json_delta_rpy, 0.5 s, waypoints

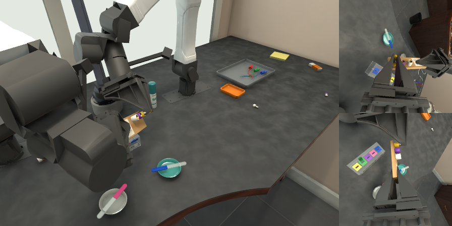R 291 -43 152, -29 63 -72, 44 75 49, 8. L 244 39 138, 75 -9 -66, 45 -65 61, 9. Camera 623 -146 447, -66 43 -61, 54 84 0

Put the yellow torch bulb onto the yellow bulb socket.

{"right": {"position": {"x": 0.7, "y": 1.8, "z": 1.6}, "rotation": {"roll": 0.6, "pitch": 0.3, "yaw": -0.4}, "grip": 0.00}, "left": {"position": {"x": 0.9, "y": 3.3, "z": 1.8}, "rotation": {"roll": -4.5, "pitch": -6.4, "yaw": -5.3}, "grip": 0.07}}
